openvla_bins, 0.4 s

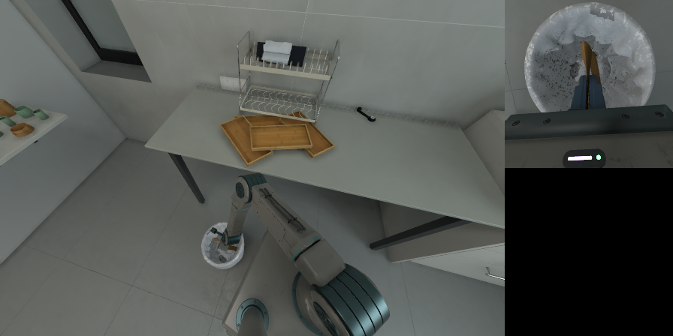R -177 432 999, -35 44 83, 31 -78 55, 3. Base. Head 29 55. Camera 1414, 0 -58 -82

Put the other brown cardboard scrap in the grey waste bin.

130 141 142 125 128 114 13 128 128 128 128 128
